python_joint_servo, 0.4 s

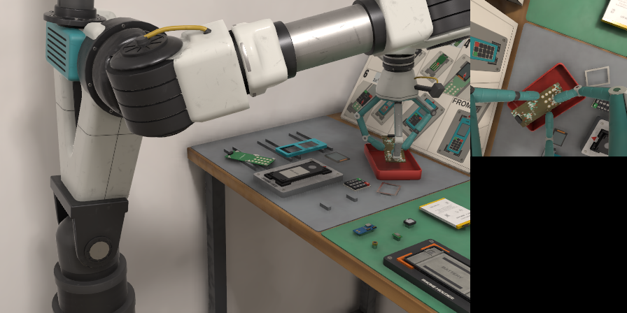R joints 113 21 -117 75 -73 71 57, 648 -32 16, 7 1 -100, -99 13 -7, 34, tips 0 -26 167, 16 9 165, -23 15 168. Torso joints 247. Camera -221 -925 537, 44 81 -39, 87 -49 -1
arm.servo_j([1.977, 0.369, -2.033, 1.317, -1.276, 1.240, 0.987])
arm.gripper.move(0.034)
arm.move_thumb(0.000, -0.026, 0.167)
arm.move_index(0.016, 0.009, 0.165)
arm.move_middle(-0.023, 0.015, 0.168)
torso.move(0.247)

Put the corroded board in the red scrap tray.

arm.servo_j([1.960, 0.366, -2.039, 1.314, -1.286, 1.224, 0.989])
arm.gripper.move(0.020)
arm.move_thumb(0.000, -0.021, 0.165)
arm.move_index(0.015, 0.009, 0.165)
arm.move_middle(-0.018, 0.008, 0.165)
